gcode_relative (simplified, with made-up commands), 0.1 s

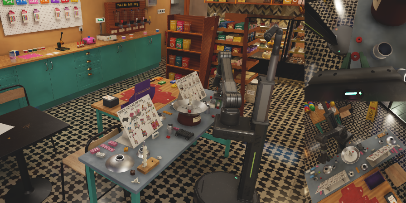R 162 -418 76, 8 60 -79, 99 -13 0, 26. Base. Camera 130 1826 1093, 26 -87 -41, -96 -29 0

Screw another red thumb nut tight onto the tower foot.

G91 G1 X10.2 Y10.8 Z23.5 A-0.1 B0.0 C-1.5 S0.0
